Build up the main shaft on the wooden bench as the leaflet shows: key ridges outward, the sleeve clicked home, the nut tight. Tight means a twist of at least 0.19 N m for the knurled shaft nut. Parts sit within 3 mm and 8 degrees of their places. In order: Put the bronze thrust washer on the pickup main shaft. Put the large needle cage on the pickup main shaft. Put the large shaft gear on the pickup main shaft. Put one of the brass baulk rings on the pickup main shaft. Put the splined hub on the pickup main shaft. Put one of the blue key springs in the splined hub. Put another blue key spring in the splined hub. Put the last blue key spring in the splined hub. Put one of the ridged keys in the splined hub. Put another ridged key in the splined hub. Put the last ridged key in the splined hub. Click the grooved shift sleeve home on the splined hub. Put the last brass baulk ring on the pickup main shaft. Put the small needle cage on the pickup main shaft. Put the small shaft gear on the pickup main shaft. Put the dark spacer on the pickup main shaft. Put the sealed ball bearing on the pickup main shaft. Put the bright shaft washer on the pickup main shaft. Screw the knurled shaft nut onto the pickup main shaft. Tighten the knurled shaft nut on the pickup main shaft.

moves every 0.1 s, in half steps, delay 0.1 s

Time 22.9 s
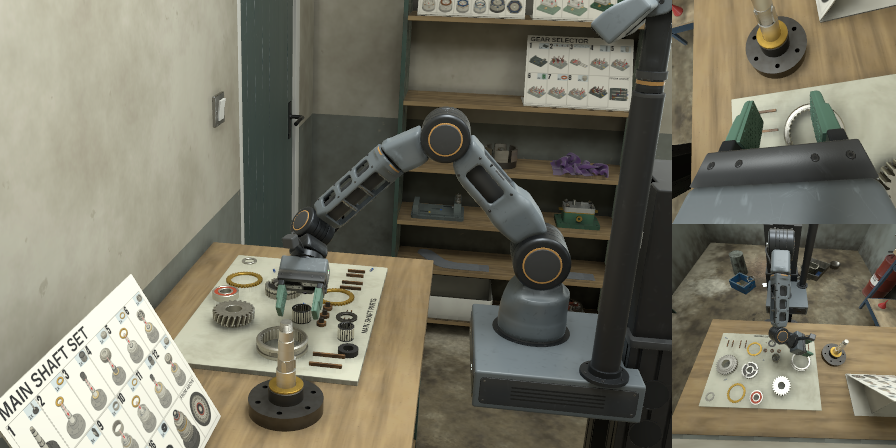C519 R485669599488561422401500516060e556585626

R500506623
R500514618
R499530604
R499542582
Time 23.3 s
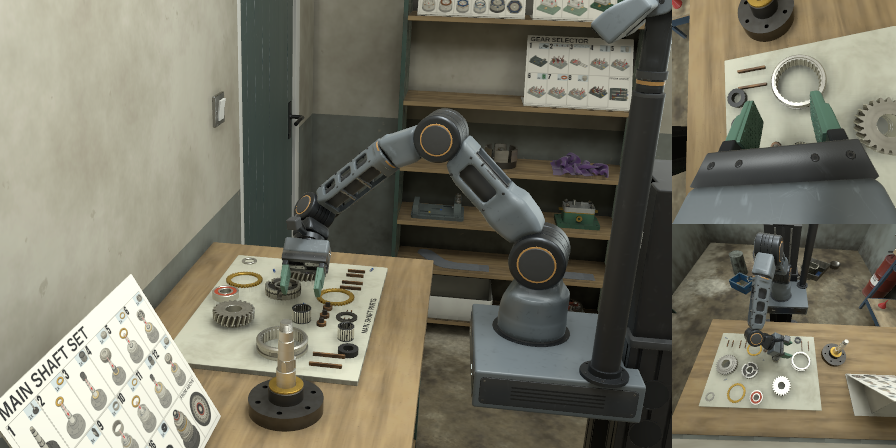C519 R486669624488561422401500516060e555589638

R500542548
R501530519
R499518503
hold
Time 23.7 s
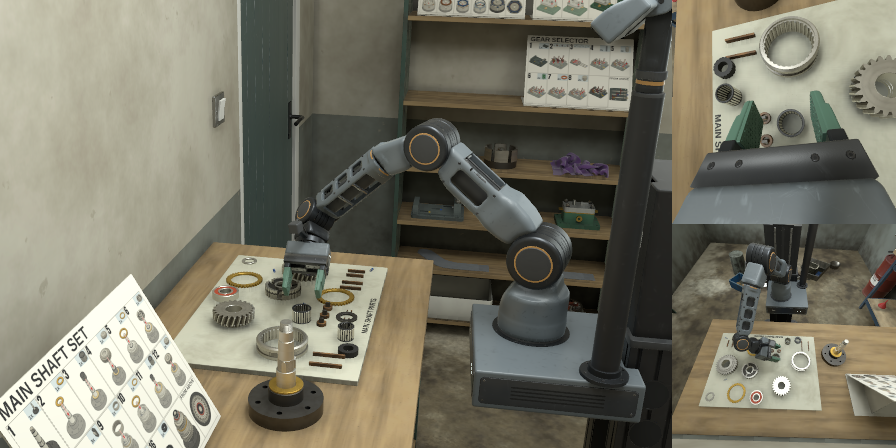C519 R486677636488561422401500515060e552595645

R500502500
R500500500
hold
hold
